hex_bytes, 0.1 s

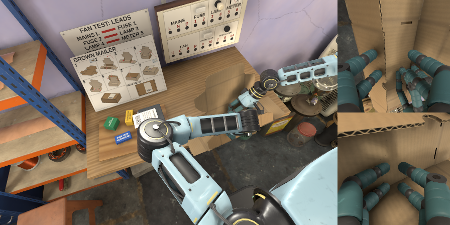R 224 756 485, -50 86 -12, -81 -51 -27, 11, tips 18 -13 131, 19 14 131, -19 14 131, -19 -14 131. L 176 712 397, -5 89 45, -37 -43 82, 44, tips 19 28 131, 19 -32 132, -19 -27 131, -19 28 131. Base. Camera 1559, -10 82 56, 99 12 0

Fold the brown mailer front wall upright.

800800800800800800C6E8008008008008008008008008008008008008097F5836800800800BCF80080080080080D7F3800800800800800800800800800
